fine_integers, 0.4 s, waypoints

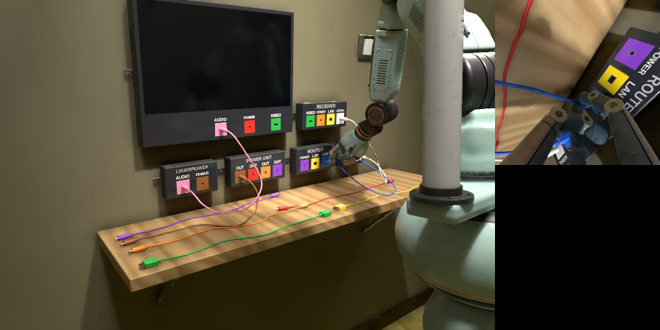R 500 -185 891, 67 0 -75, 75 -1 67, 17, tips 0 28 103, 9 5 147, -9 5 147. Base. Camera -368 763 1171, 81 -54 -22, -56 -83 -1
50030,-18512,89110,18046,17887,6876,1700,0,2828,10286,936,527,14694,-901,533,14650,0,0,0

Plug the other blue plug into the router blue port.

50024,-18522,89104,18048,17887,6874,1633,0,2862,10203,894,482,14627,-851,522,14637,19,-2,4
